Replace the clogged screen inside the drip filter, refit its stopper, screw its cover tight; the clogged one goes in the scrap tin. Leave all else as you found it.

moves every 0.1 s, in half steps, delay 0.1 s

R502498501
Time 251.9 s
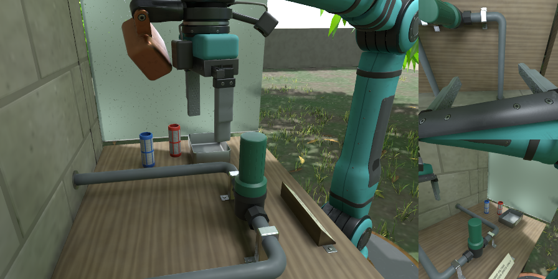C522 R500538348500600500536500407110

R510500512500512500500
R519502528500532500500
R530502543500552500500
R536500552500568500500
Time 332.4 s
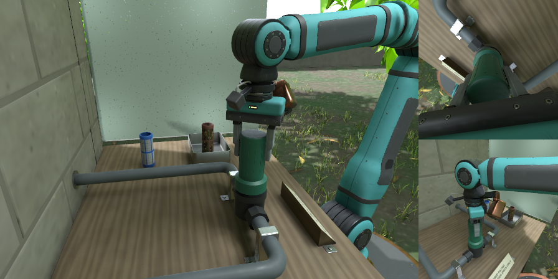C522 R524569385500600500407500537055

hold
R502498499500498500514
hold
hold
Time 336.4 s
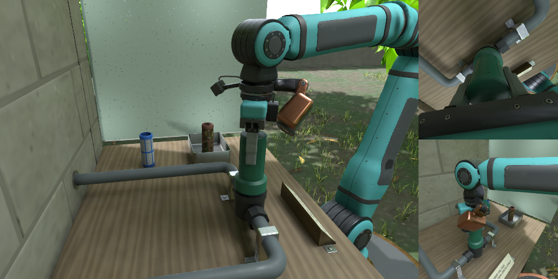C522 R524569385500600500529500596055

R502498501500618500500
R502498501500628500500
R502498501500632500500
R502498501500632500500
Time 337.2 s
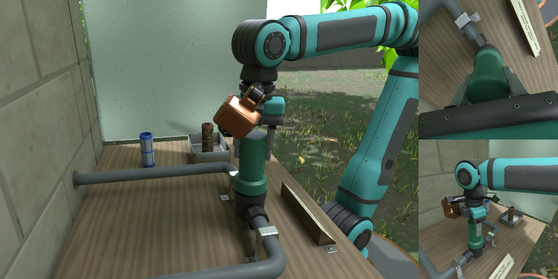C522 R524570384500600500596500472055

R502498501500632500500
R502498501500632500500
R502498501500632500500
R502498501500632500500
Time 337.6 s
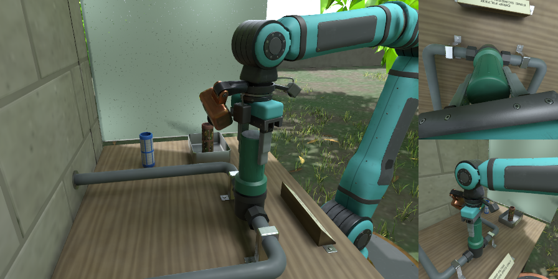C522 R524570385500600500543500410055

R502498501500632500500
R502498501500632500500
R502498501500632500500
R502498501500632500500
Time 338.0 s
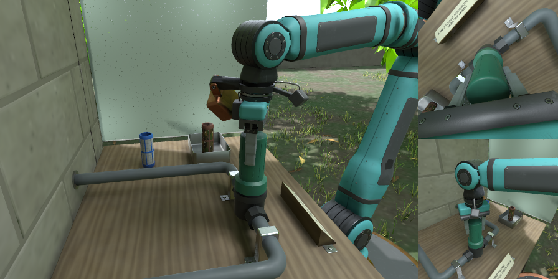C522 R524570385500600500462500407055

R502498501500630500500
R502498501500630500500
R502498501500632500500
R502498499500628500500
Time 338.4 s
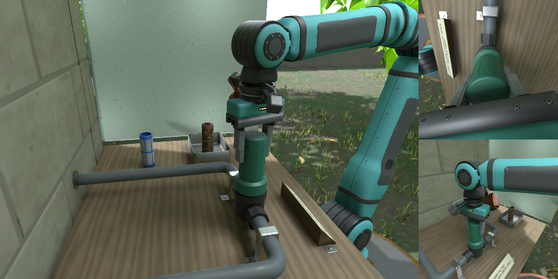C522 R524570385500600500406500465055

R502498499500620500500
R502498499500592500500
R502498499500554500500
hold
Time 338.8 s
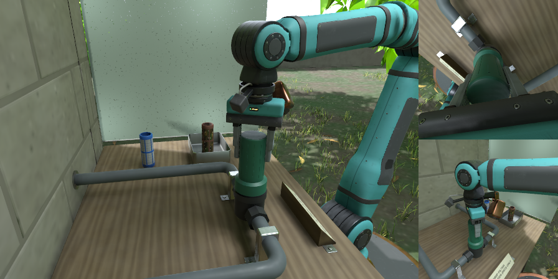C522 R524570385500600500406500533055

hold
hold
R502498501500498500514
hold
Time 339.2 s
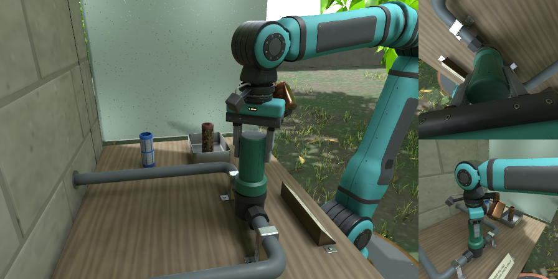C522 R524570385500600500407500537055

hold
R502498499500500500500
R502498499500494500500
R502498499500462500500
R502498501500424500500
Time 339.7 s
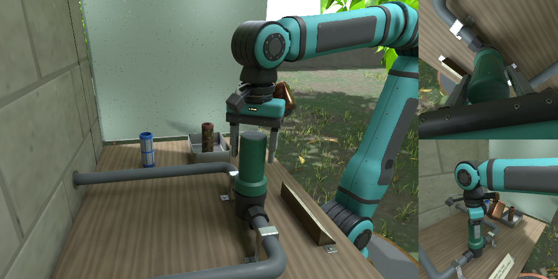C522 R524570384500600500407500536069

R502498501500392500500
R502498501500376500500
R502498501500370500500
R502498501498368501500
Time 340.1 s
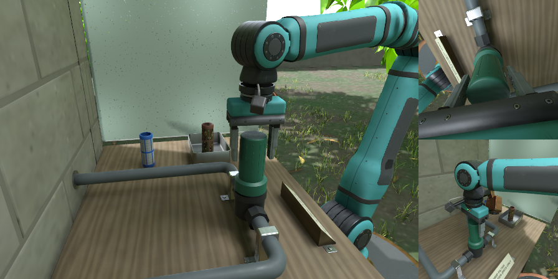C522 R524570384501600500402501478069

R502498501498368501500
R502498501499368502500
R500498500501370502500
R500498500501370502500
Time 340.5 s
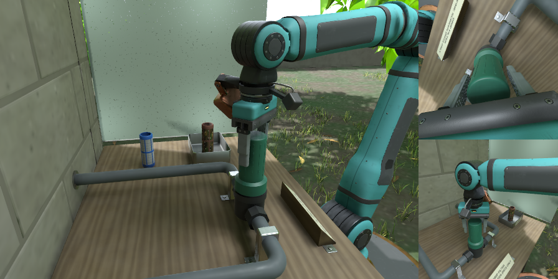C522 R524570385500600500451500413069

R502498499500368500500
R502498501500368500500
R502496501500368500500
R502498501500370500500
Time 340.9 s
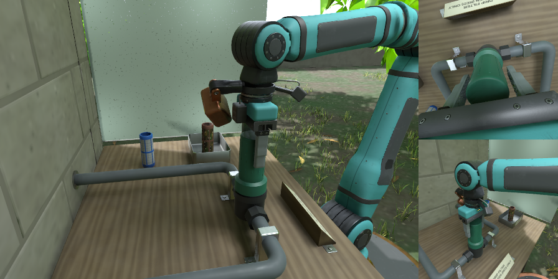C522 R524570384500600500531500405069

R502498501500370500500
R502498501500368500500
R502498501498368501500
R502498501499368498500
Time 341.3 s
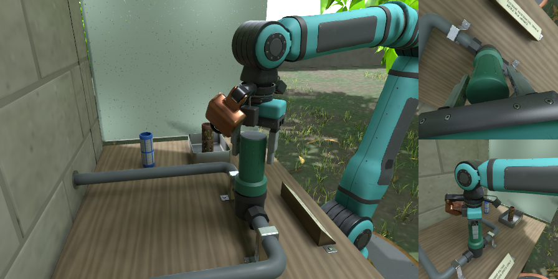C522 R524570385500600500591500459069

R502498501500370500500
R500498500500368500500
R500498500500368500500
R502498501500370500500
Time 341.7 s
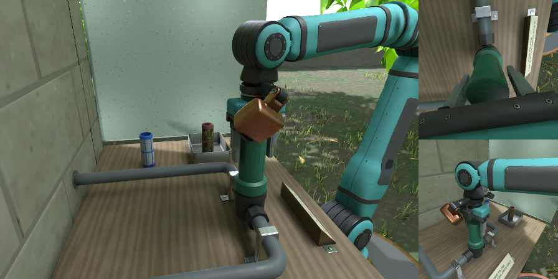C522 R524570384500600500592500540069

R502498501500376500500
R502498501500390500500
R502498501500428500500
R502498499500466500500
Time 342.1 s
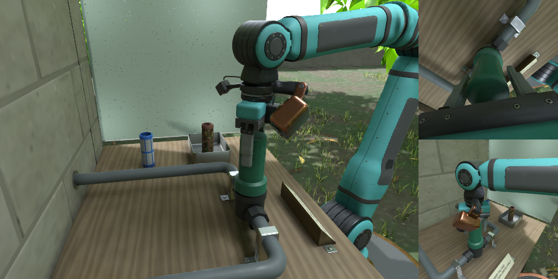C522 R524570385500600500536500593069

R502498501
R502498501502500499460
R501498502502500499460
R502498499500500500460
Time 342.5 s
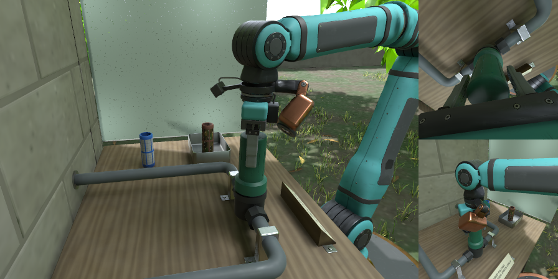C522 R524570385500600500522500598061

R502498501500500500490
R502498501500506500490
R501498502500540500490
R501498502500578500500
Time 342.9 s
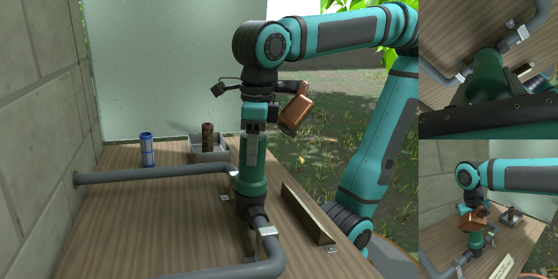C522 R524570385500600500524500597055

R502498501500608500500
R502498501500624500500
R502498501500630500500
R502498501500632500500
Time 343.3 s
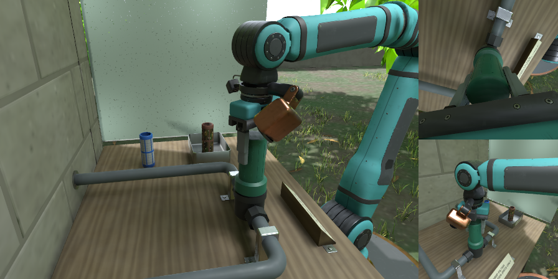C522 R524570384500600500580500560055

R502498501500632500500
R502498501500632500500
R502498501500630500500
R502498501500630500500
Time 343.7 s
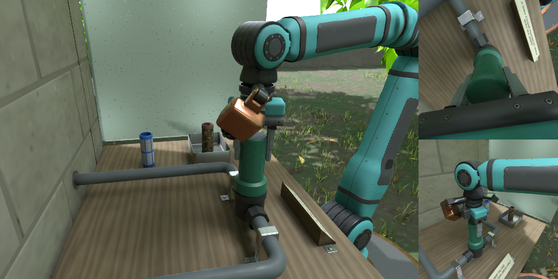C522 R524570384500600500598500481055

R502498501500632500500
R502498501500632500500
R502498501500632500500
R502498501500632500500
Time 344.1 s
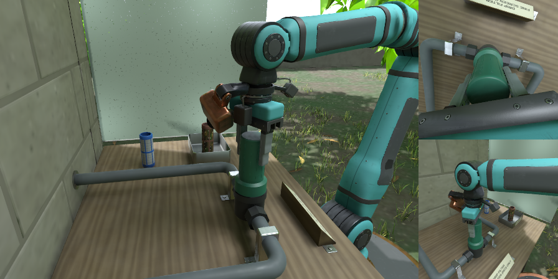C522 R524570384500600500552500415055

R502498501500632500500
R502498501500632500500
R502498501500630500500
R504498501500630500500
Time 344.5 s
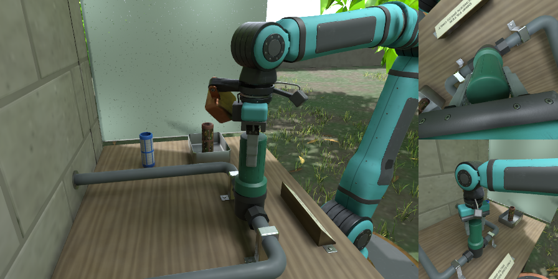C522 R524570385500600500472500404055

R504498501500632500500
R504498501500632500500
R502498499500632500500
R502498499500630500500
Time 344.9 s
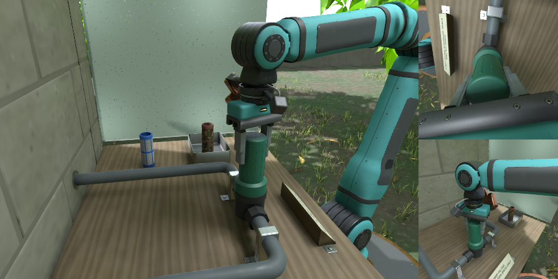C522 R524571385500600500410500456055

R502498499500626500500
R502498499500612500500
R502498501500580500500
hold
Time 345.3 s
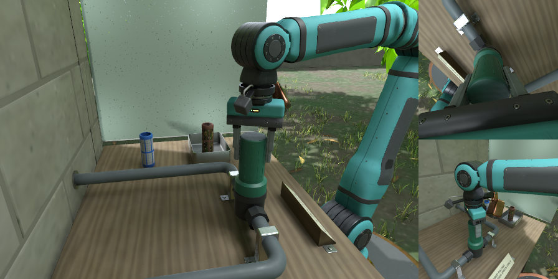C522 R524571384500600500403500526056

hold
hold
hold
R502498501500506500524
hold
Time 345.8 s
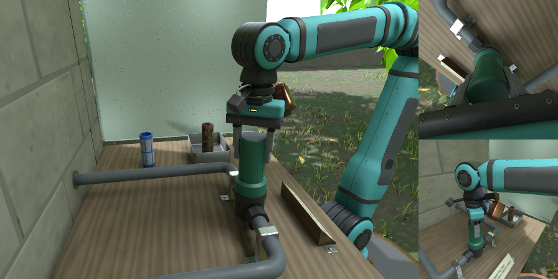C522 R524571384500600500406500534055

hold
hold
R502488501
R502470501
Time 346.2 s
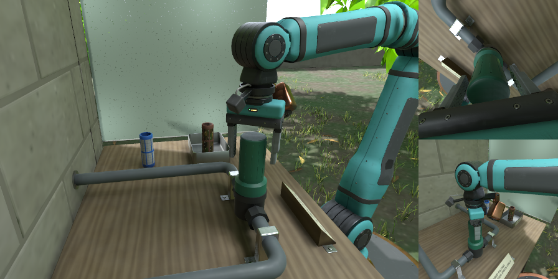C522 R524571385500600500407500537079

R502442501
R500418500
R507404504500494500511
R520404511500482500500
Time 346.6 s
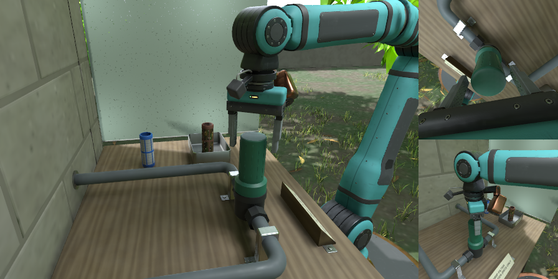C522 R524562385500600500407500537079

R537416518500472500530
R551430524500466500500
R552446526500468500500
R544458522500476500500
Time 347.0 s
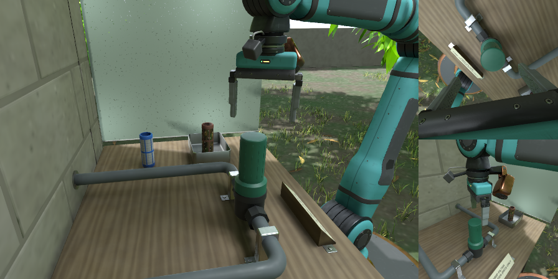C522 R529546387500600500403500523110

R527472515500486500500
hold
R505494503
hold
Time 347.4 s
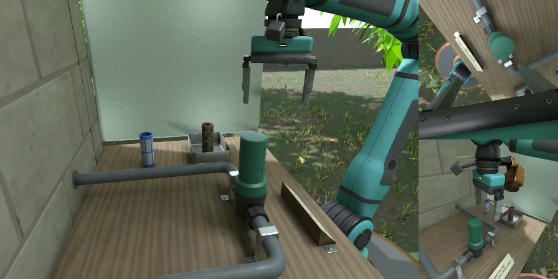C522 R535541390500600500401500512110

hold
hold
hold
hold
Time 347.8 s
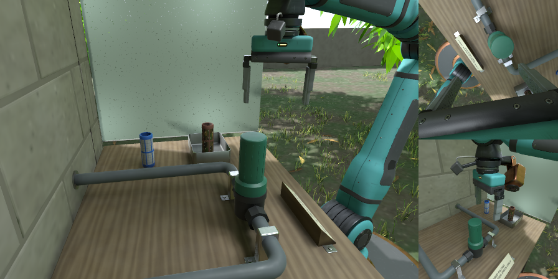C522 R535541390500600500401500512110

hold
hold
hold
hold
